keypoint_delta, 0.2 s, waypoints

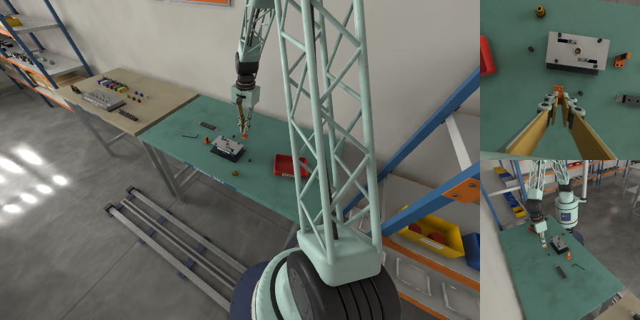R 24 598 781, -1 100 -2, -85 0 53, 10. Base. Head -21 48. Camera 686, 0 74 67, 100 0 0

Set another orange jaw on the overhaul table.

R507538506498500507505500501 B500500500
